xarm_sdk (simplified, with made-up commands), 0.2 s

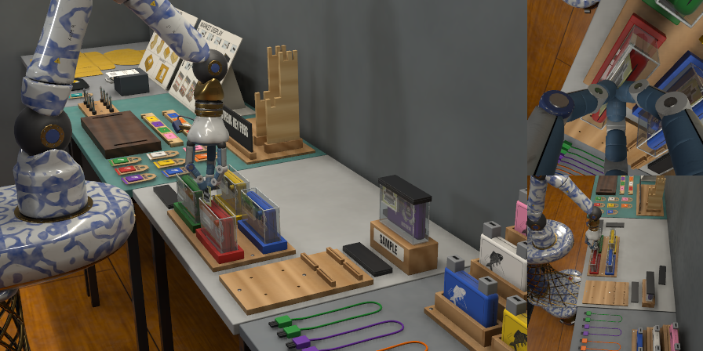R 379 -50 151, -13 -12 -98, 99 -1 -13, 0, tips 0 -7 147, 6 5 147, -6 5 146. Base. Camera -115 -1612 780, 35 87 -35, 92 -39 -4
arm.set_servo_cartesian([379.2, -49.7, 150.9, -172.3, 6.8, 90.5])
arm.set_gripper_position(0)
arm.move_thumb(0.0, -7.0, 147.0)
arm.move_index(5.5, 4.8, 146.6)
arm.move_middle(-6.2, 4.8, 145.9)
base.move(0.0, 0.0, 0.0)

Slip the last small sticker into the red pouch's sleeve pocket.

arm.set_servo_cartesian([373.2, -49.2, 145.7, -172.3, 6.8, 90.5])
arm.move_thumb(0.0, 4.2, 140.7)
arm.move_index(-6.8, -4.0, 138.4)
arm.move_middle(4.7, -2.6, 138.6)
base.move(0.1, 0.1, 0.0)
